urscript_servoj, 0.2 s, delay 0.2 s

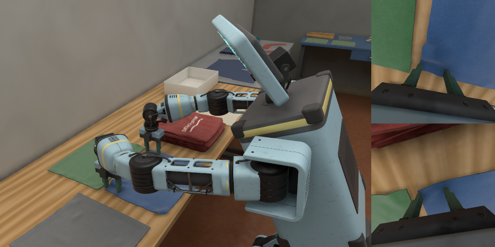R joints 109 2 -97 33 -88 80 -59, 668 -103 21, 0 0 -100, -100 -1 0, 53. L joints 110 19 -95 49 90 -79 -58, 662 200 23, 1 0 -100, -100 -2 -1, 53. Torso joints 401. Base. Camera -25 881 813, 41 -78 -47, -89 -47 0
servoj([1.9109, 0.0351, -1.6923, 0.5772, -1.5395, 1.3942, -1.0316]) # right
rq_move(131) # right
servoj([1.9154, 0.3269, -1.6626, 0.8611, 1.5623, -1.3824, -1.0094]) # left
rq_move(131) # left
set_torso([0.401])
set_base([0.000, 0.000, 0.0000])

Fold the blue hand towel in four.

servoj([1.9020, 0.0338, -1.6941, 0.5711, -1.5418, 1.3846, -1.0365]) # right
servoj([1.9033, 0.3286, -1.6619, 0.8641, 1.5540, -1.3691, -1.0065]) # left
